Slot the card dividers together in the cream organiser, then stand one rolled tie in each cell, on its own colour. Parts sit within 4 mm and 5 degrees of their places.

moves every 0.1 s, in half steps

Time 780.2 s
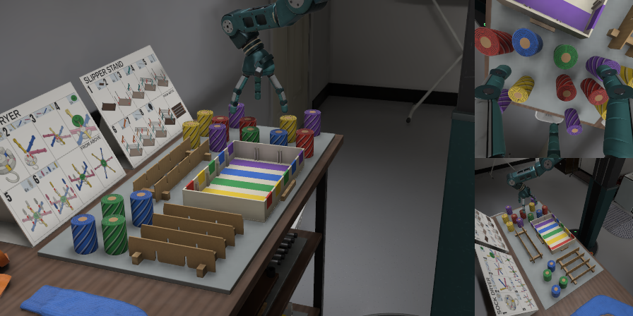C523 R514645700500600500414500551148t500416653i573542653m427542653e544563667

hold
R497500500500496503500t500506500i495497500m505497500
R492500504501490506500t500512500i490494500m510494500
R487500508500484510500t500511500i490494500m510494500
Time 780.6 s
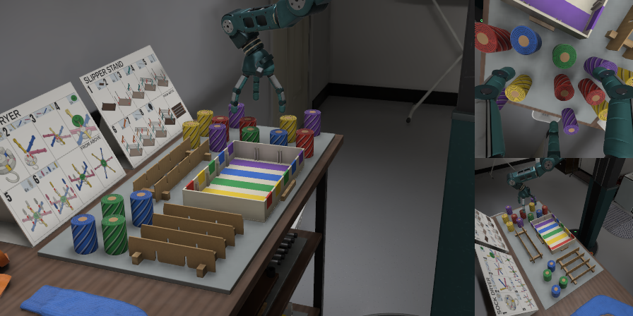C523 R513645700497600500412497547134t500425653i565538653m435538653e544564667

R481500509501476513500t500509500i491495500m509495500
R480500510499472514500t500506500i491495500m509495500
R477500511501468516500t500505500i491495500m509495500
R480498510502466514500t500505500i491495500m509495500
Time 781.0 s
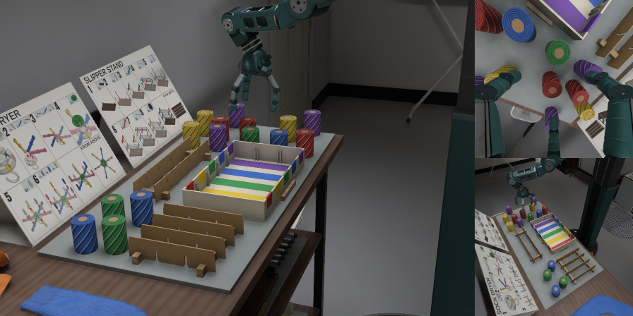C523 R508645703486599499404487526112t500433653i555531653m445531653e545566666

R484496508503466512500t500507500i491495500m509495500
R484494508502466511500t500508500i491495500m509495500
R484494508502466511500t500508500i490494500m510494500
R489494509503466510500t500508500i490494500m510494500
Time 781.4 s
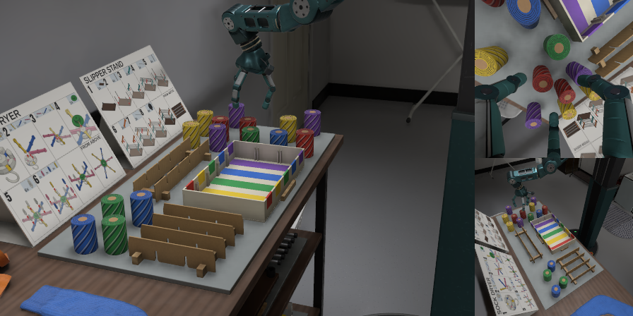C523 R504644704479598495402479500089t500442653i544525653m456525653e547569664

R492494507504466508500t500508500i490494500m510494500
R492492507505466506500t500508500i490494500m510494500
R496492505504466505500t500509500i489494500m511494500
R498490506504464505500t500512500i489494500m511494500
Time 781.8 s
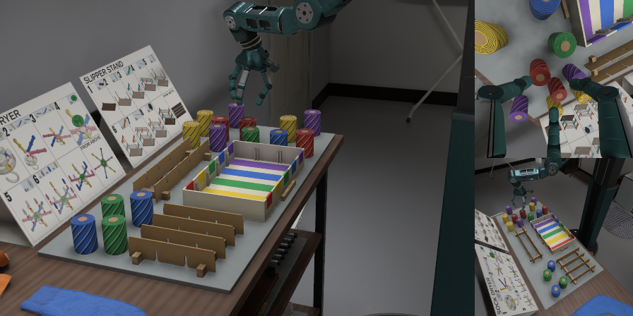C523 R503642706476597492407475474063t500453653i531518653m469518653e549572662

R500490507506464502500t500512500i489493500m511493500
R501490506507466500500t500513500i489493500m511493500
R502488507507466500500t500513499i494497499m506497499
R507488508507466500500t500513499i494497499m506497499
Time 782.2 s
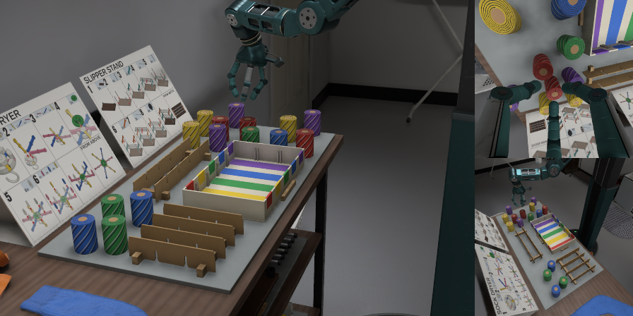C523 R503640707478597490417476449035t500470653i521512653m479512653e551575660

R510488507507464498500t500513500
R510488510508464496500t500508497i487492494m513492494
R511488508509466494500t500501500i498499500m502499500
R515486511509466494500t500502500i499499500m501499500
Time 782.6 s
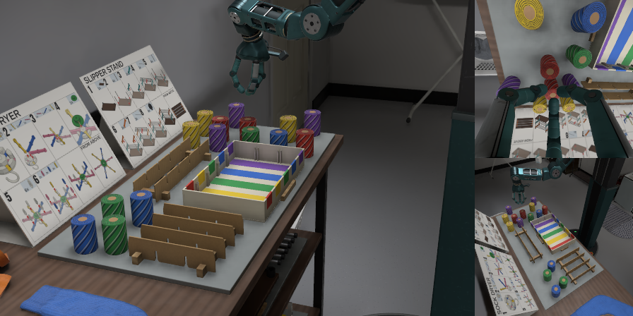C523 R506637709484598491433482428019t500478651i513508650m487508650e553578658

R515484511509468492500t500514495i488493493m512493493
R518484513510468490500t500500501i503502502m497502502
R518482513510466490500t500503499i497498499m503498499
R521484513510470490500t500494504i509505505m491505505
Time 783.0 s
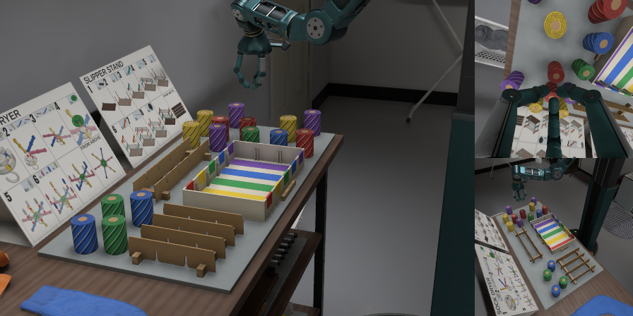C523 R510634712492599494450491414013t500483651i512507650m488507650e555580656

R521484513511474488500t500497501
R516486509508478489500t500497501
R510490507506484492500
R506494505502492497500
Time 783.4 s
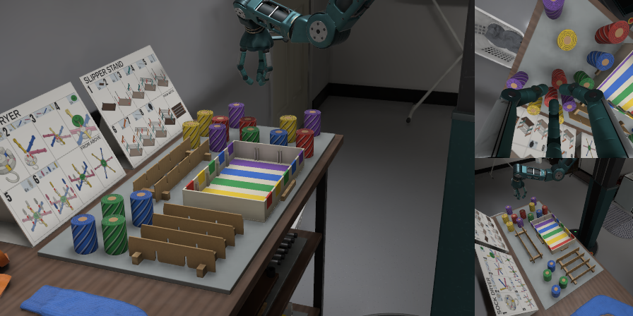C523 R514631714500600500466500406022t500480652i517510653m483510653e557582655

hold
R500500500500500500500
hold
hold
B496500502
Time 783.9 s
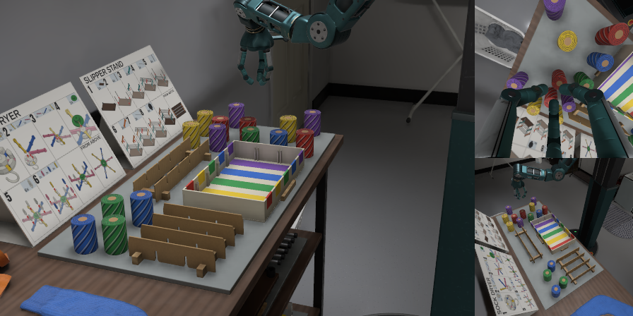C523 R514631714500600500466500406022t500480652i517510653m483510653e557582654

B485500508
B471500517
B458499525
B448499530
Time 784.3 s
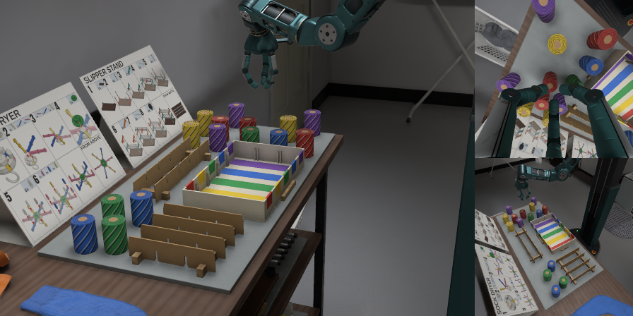C523 R518631705501600499470500405022t500480652i517510653m483510653e564582647

R508494493 B441498533
B440498534
B442498532
B449499527
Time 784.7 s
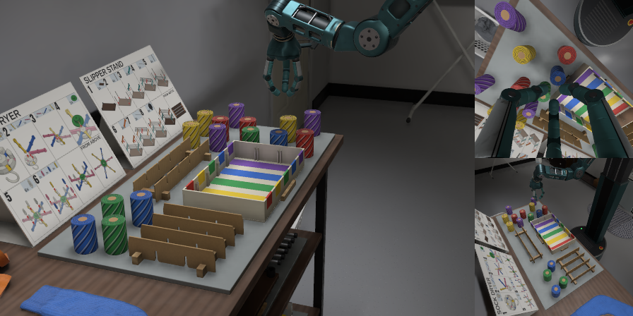C523 R533630682500600500480500402022t500480652i517510653m483510653e584582629

B458499523
B471499517
R495502504 B485500509
B500500504
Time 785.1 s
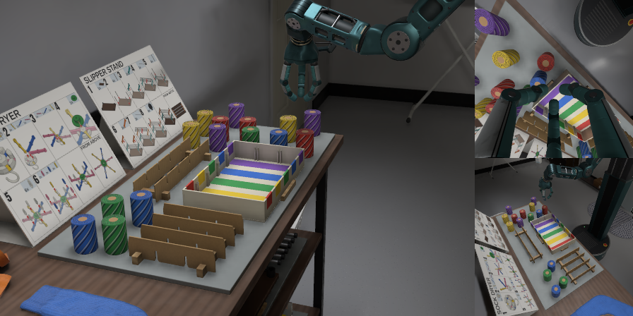C523 R542630671500600500485500401022t500480652i517510653m483510653e595582621

R492506504 B514500508
B527500518
B539501527
B549501535
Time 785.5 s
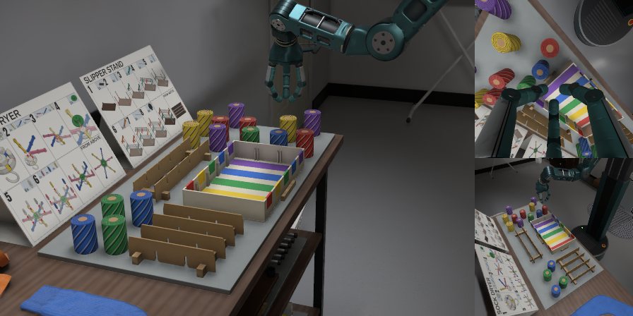C523 R528630669500600500490500401022t500480652i517510653m483510653e583582621

R494502498 B556502539
R494502498 B560502542
B562502543
B562502542
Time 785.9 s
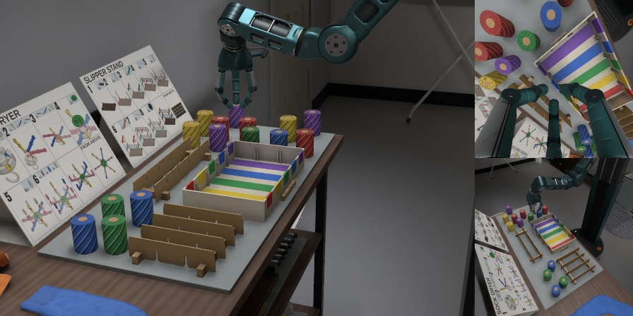C523 R498631660500600500500500400022t500480652i517510653m483510653e555582619

B558502540
B551502535
B542501529
B530501520
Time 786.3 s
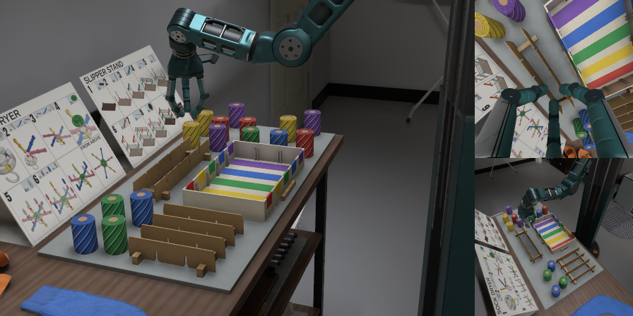C523 R464631647501600500513500401022t500480652i517510653m483510653e531582614

B517500512
R509496504
hold
R507496500
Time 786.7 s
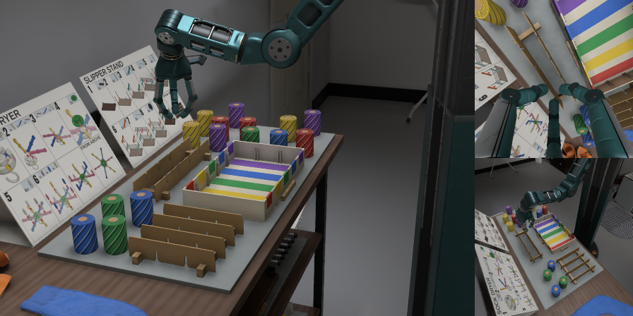C523 R460631644500600500515500401022t500480652i517510653m483510653e526582612

R501498498
hold
hold
hold
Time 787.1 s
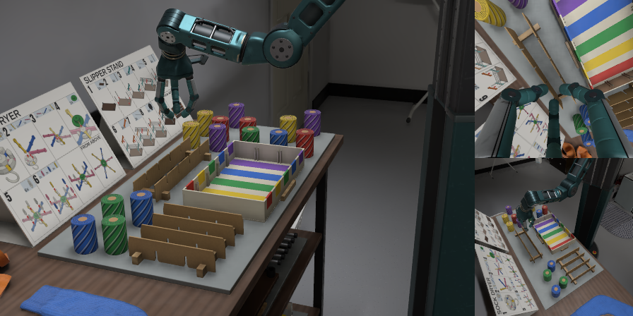C523 R460631644500600500515500401022t500480652i517510653m483510653e526582612

hold
hold
hold
R498504499
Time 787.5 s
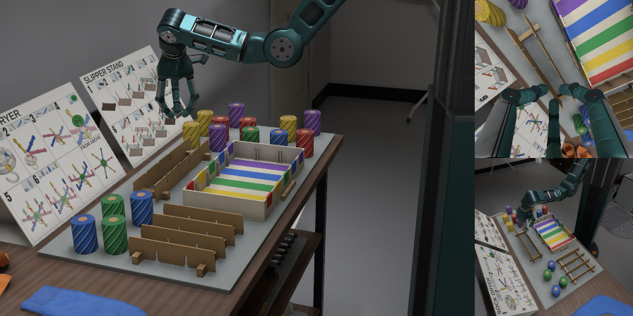C523 R460630644500600500515500401022t500480652i517510653m483510653e526582612

R498514499e500512500
R500528500e500530500
R502542501e500542500
R500550500e500544500
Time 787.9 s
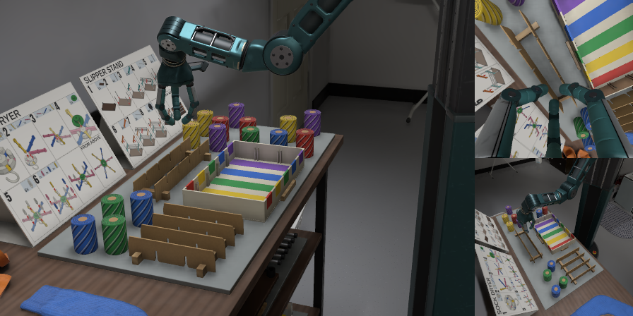C523 R460637644500600500515500401022t500480652i517510653m483510653e526588612

R500552500e500542500
R500544500e500540500
R500538500e500540500
R500538500e500540500
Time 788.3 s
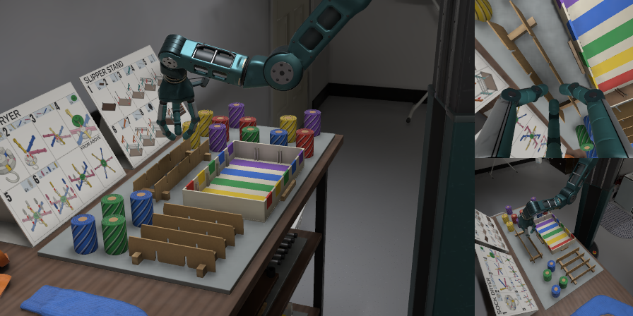C523 R460647644500600500515500401022t500480652i517510653m483510653e526597612

R500538500e500540500
R500534500e500540500
R500526500e497538500
hold
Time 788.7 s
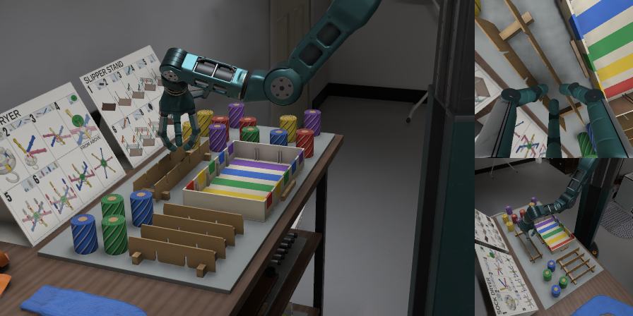C523 R460654644500600500515500401022t500480652i517510653m483510653e526606612

hold
hold
hold
hold
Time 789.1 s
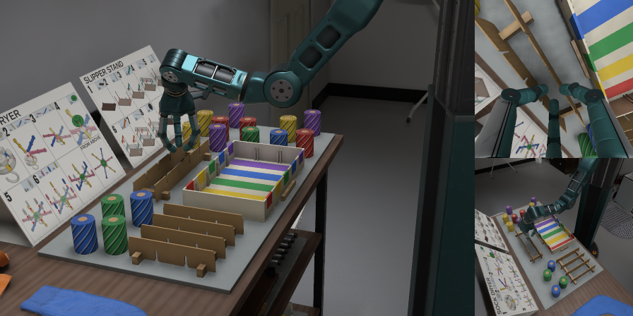C523 R460654644500600500515500401022t500480652i517510653m483510653e526606612

R504520501
R508538503
R508548503
R504550501
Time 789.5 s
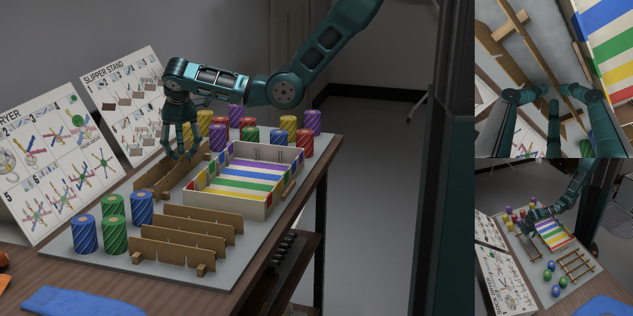C523 R461661645500600500515500401022t500480652i517510653m483510653e528607612

R503540500
R500524500
R500512500
hold
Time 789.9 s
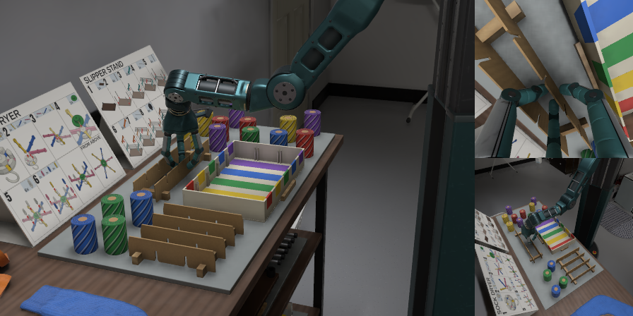C523 R461667645500600500515500401022t500480652i517510653m483510653e528607612

hold
Rt500502501i497498500m503498500
Rt500504501i495497500m505497500
Rt500505500
Rt500506500i495497500m505497500
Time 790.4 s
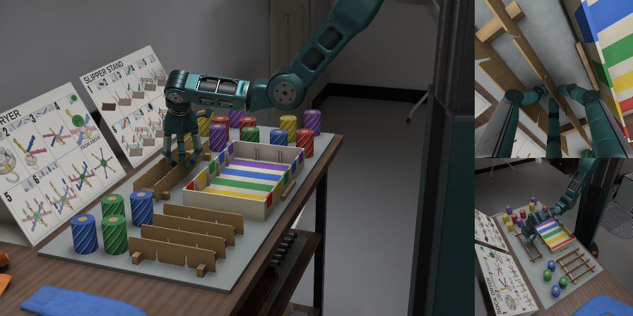C523 R461667645500600500515500401014t500484653i513508653m487508653e528607612

Rt500506500i495497500m505497500
Rt500505500i495497500m505497500
Rt500506499i497498499m505497499
Rt500506499i499500499m501499499
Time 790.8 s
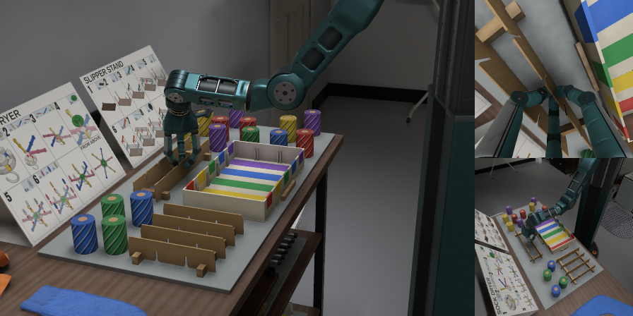C523 R461667645500600500515500401005t500489653i510506654m491505654e528607612

Ri497498498m503498498
Rt500513492i481489488m518490488
Rt500524483i466481473m532482474
Rt500532474i459476458m539478460
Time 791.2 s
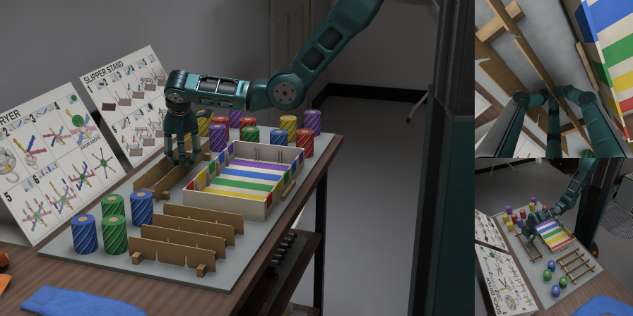C523 R461667645500600500515500401000t500493652i509505653m494503651e528607612

R500496500
R500480500t500530476i460477459
R500460500
R501436498
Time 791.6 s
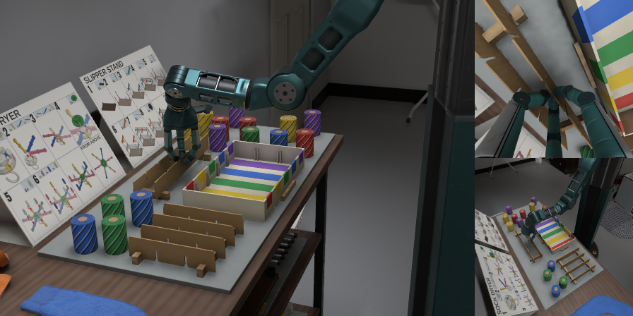C523 R461664645500600500515500401000t500494651i509505652m495503651e528608612

R508418496
R528416488
R551428481
R573454472500500497500
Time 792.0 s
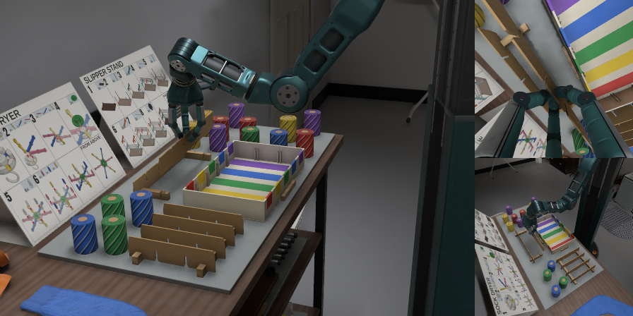C523 R467646642499600500515500401000t500494651i509505652m495503651e531610611

R589482466
R596504464498500496500
R597518462
R596524461
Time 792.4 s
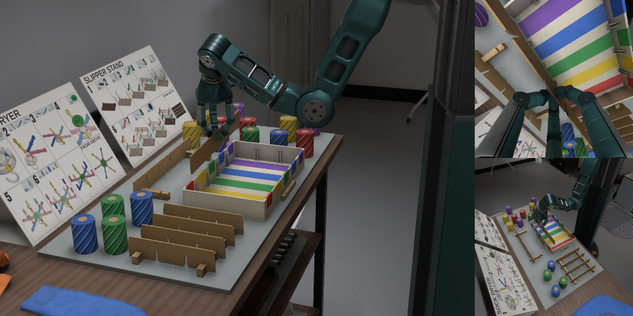C523 R487645634501600500515499401000t500494651i509505652m495503651e547618607

R593524464500500497500
R586524467498500496500
R577522470
R558516478
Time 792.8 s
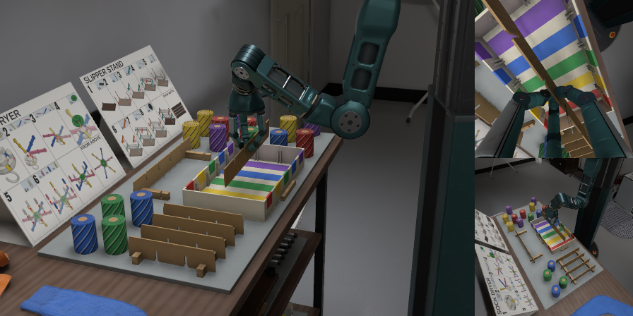C523 R506650627502600499515499401000t500494651i509505652m495503651e565623603

R538510486
R518504493
hold
hold
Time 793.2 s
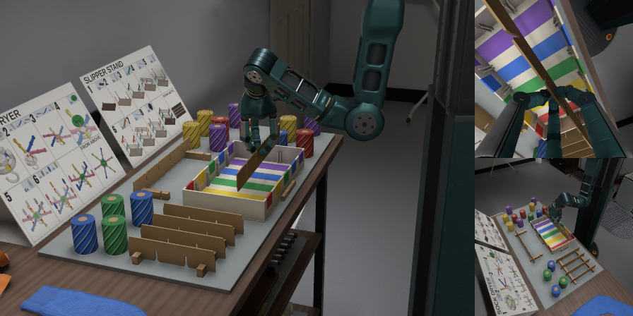C523 R511651625502600499515498401000t500494651i509505652m495503651e571623602

R498506503497502498500
R499514504494502498500
R500516503496502499500
R500518500
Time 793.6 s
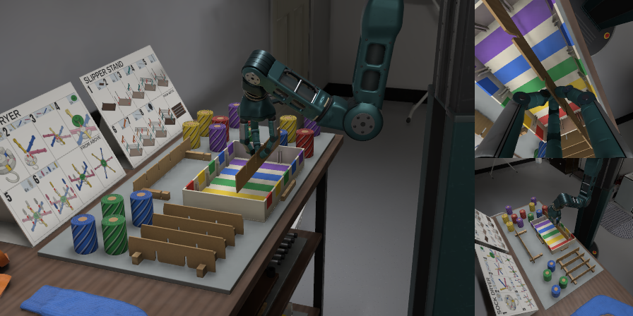C523 R511653625503600496514496401000t500494651i509505652m495503651e570623602

R500518500
R500520500
R500524500
R500526500
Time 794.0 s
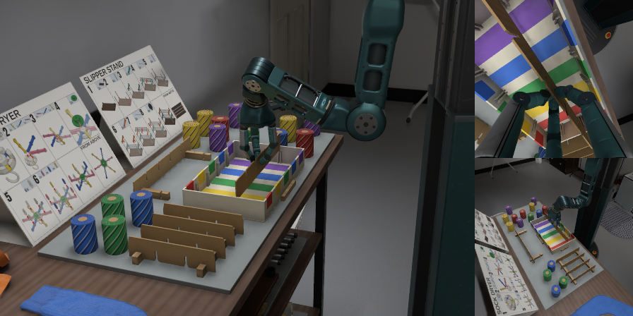C523 R511658625504600496514496401000t500494651i509505652m495503651e572624602

R500528500
R500528500
R500528500
R500526500
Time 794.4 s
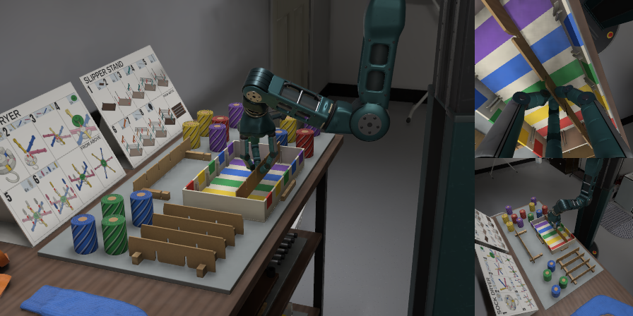C523 R511664625504600496514495401000t500494651i509505652m495503651e574624602

R500522500
R500516500t500529477i461477460m536479462
R500508500t500521484i468482472m528484474
Rt500505495i487493490m510495492
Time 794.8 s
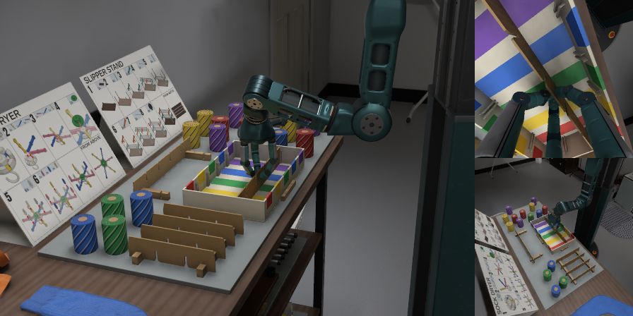C523 R511668626503600496514496401000t500494651i509505652m495503651e575624601

Rt500492501i503501499m494503500
Rt500491502i505503500m492505502
Rt500491503m492505503
R500496500t500494502i505503501m492505503
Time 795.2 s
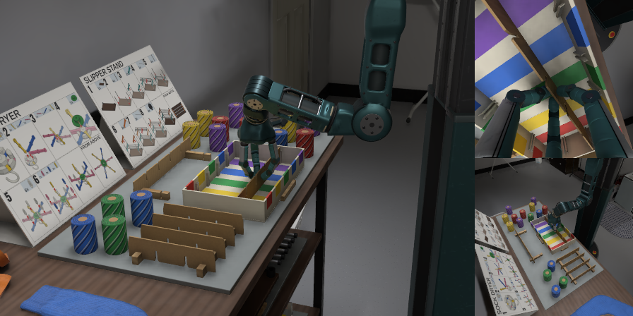C523 R511668625503600496514496401012t500485652i513507652m488507652e575624601

R500476500t500495500i505503500m494503500
R500458500i503502500
R500468500
R500488500
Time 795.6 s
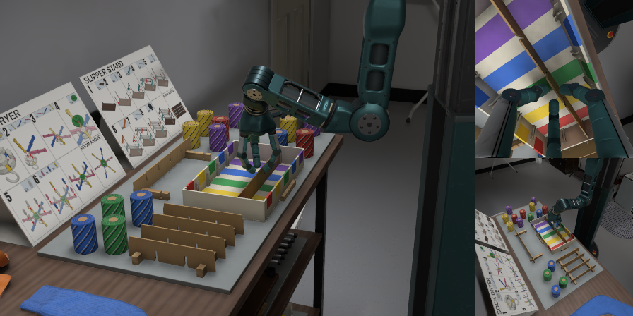C523 R511662625503600496514496401023t500480652i517510652m483510652e574624602

hold
hold
R499498502
R492486504
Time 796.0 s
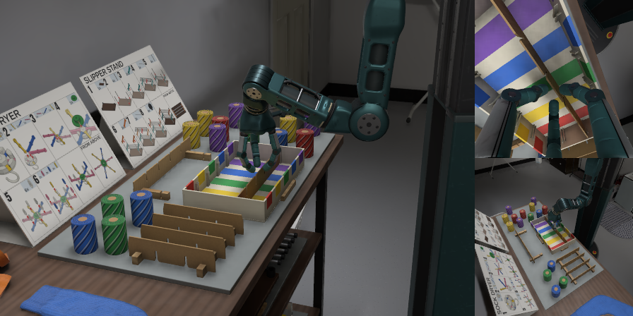C523 R511661626503600496514496401023t500480652i517510652m482510652e573624602

R480472507
R453470517
R429476525502500501500
R412484532
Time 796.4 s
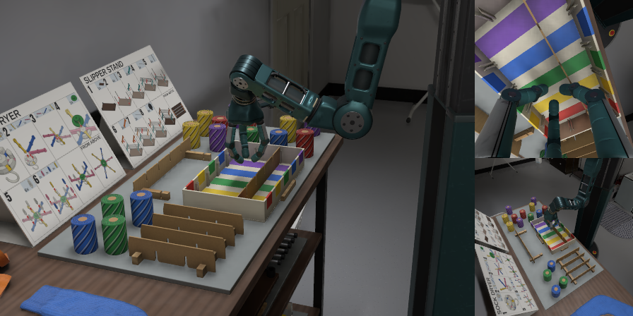C523 R501656629503600496514496401023t500480652i517510652m482510652e562622604

R408492534502498501500
R407498536
R405502535503500502500
R405502535
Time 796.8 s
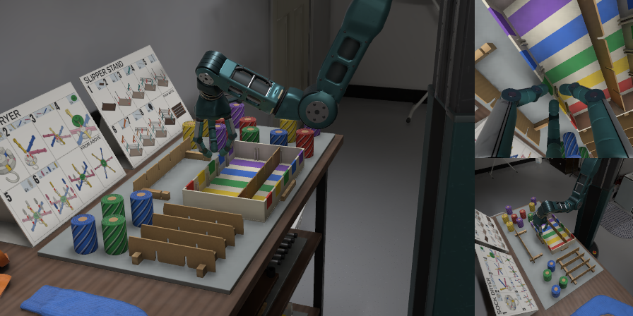C523 R481655637503600497514497401023t500480652i517510652m482510652e544617608

R405502535502500504500
R405504535502500504500
R408504534
R414502533503500502500
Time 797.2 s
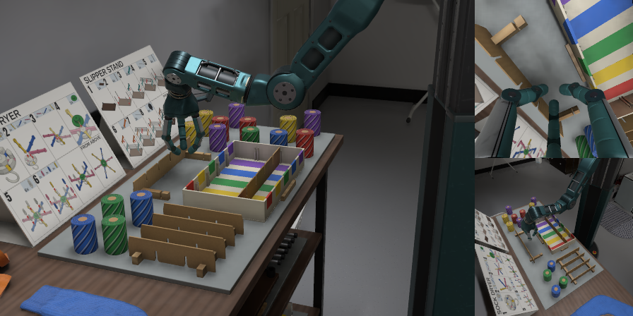C523 R460656645502600498514498401023t500480652i517510652m482510652e526606613

R424502529
R443502520502500504500
R463502513
R484502505
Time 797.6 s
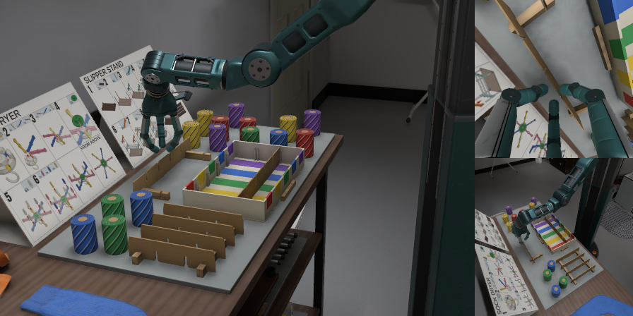C523 R447656650501600500514500401023t500480652i517510652m482510652e514594617

hold
hold
R502516501
R503532502500498500500
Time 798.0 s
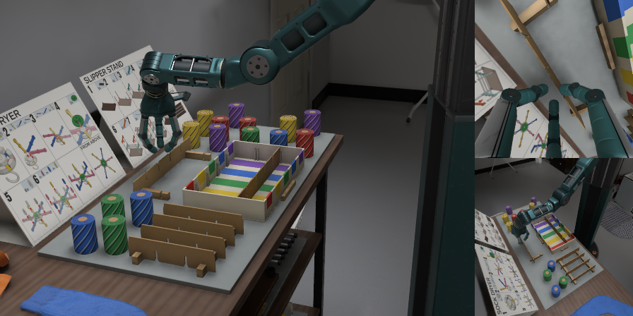C523 R447658650500600500514500401023t500480652i517510652m482510652e513593617

R503540502
R502540501
R500530500
R500520500
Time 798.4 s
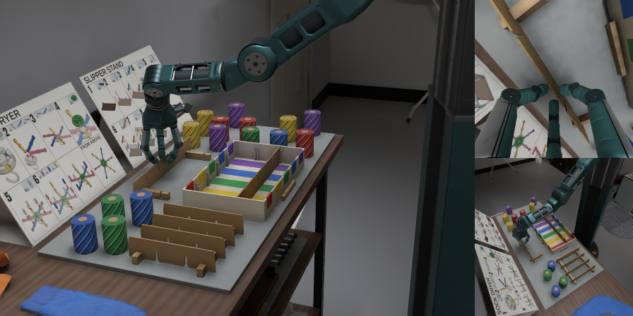C523 R447666650500600500515500401023t500480652i517510652m482510652e512591617

R500510500
hold
hold
Rt500503500i498499500m502499500
Rt500505500i496498500m504498500
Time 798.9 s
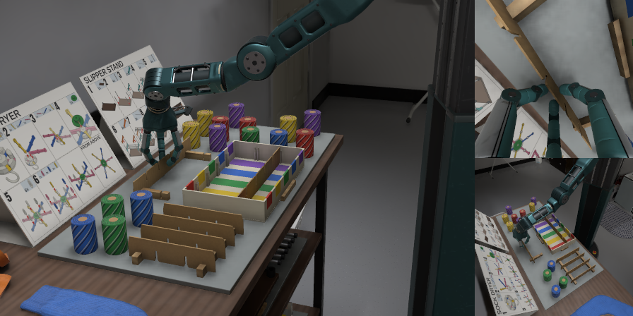C523 R447667650500600500515500401022t500481652i517510652m483510652e512591617

hold
Rt500505500i496498500m504498500
Rt500505500i496498500m504498500
Rt500505500i496498500m504498500
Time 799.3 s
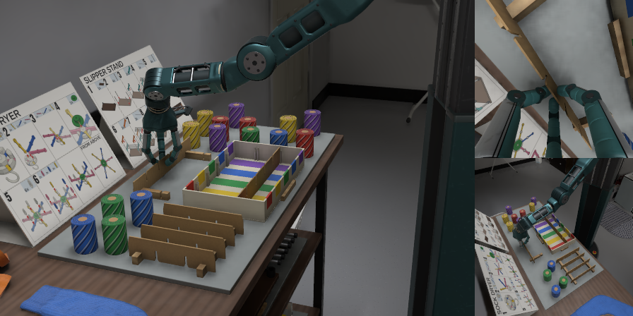C523 R447667650500600500515500401011t500487652i512507652m487508652e512591617

Rt500505500i496498500m504498500
Rt500505500i496497500m504498500
Rt500499500i500500499m504498500
Ri500500499m505497500
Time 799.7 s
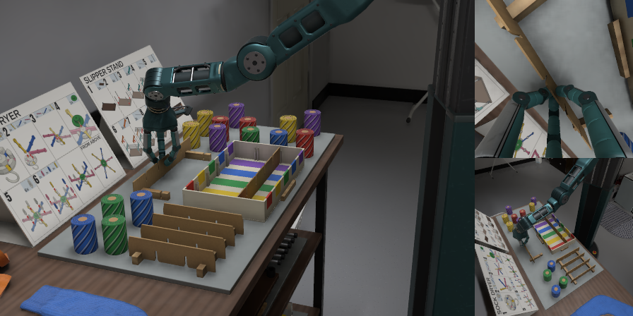C523 R447667650500600500515500401005t500490653i511506653m491505653e512591617

Rt500499499
Rt500508496i490495495m508495495
Rt500521488i474485482m523487481
Rt500530479i463479466m534480465
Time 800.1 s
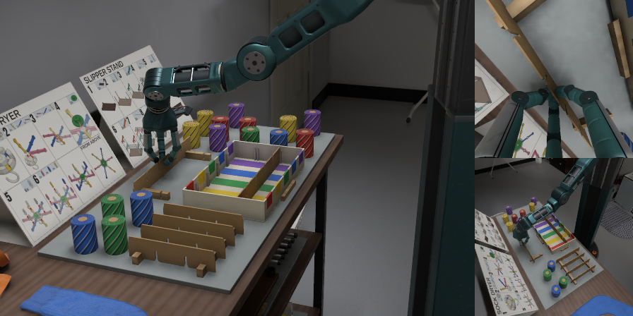C523 R447667650500600500515500401000t500493651i510506652m494503652e512591617

R500496500t500531476i461478461m536479460
R500482500m536479462
R500462500i462478462
R503438500
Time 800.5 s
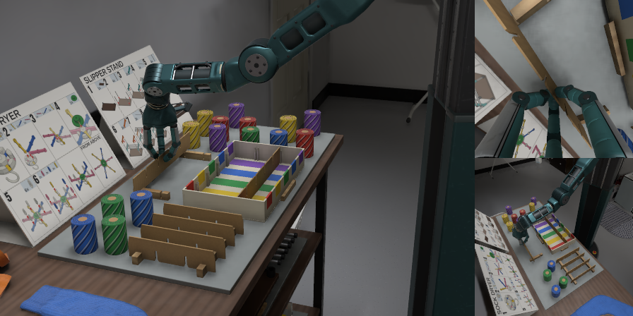C523 R447663650500600500515500401000t500494650i509505651m495503651e513593617

R508420496
R524418491
R546428481
R569452474500500497500
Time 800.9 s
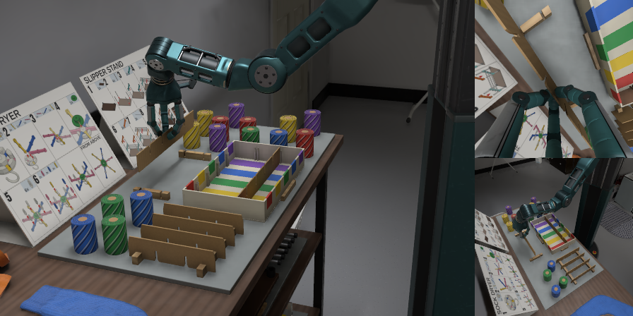C523 R453646648500600500515500401000t500494650i509505651m495503651e519599615

R585478468
R593502464
R594516463500500497500
R593524464498500496500
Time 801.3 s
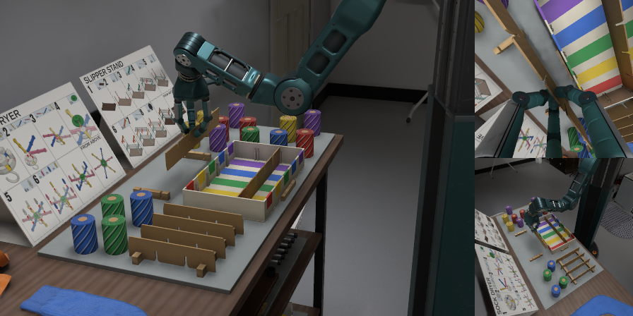C523 R472645641500600500515500401000t500494650i509505651m495503651e534612610

R590526465498500496500
R584524467
R573520472500500497500
R554516480
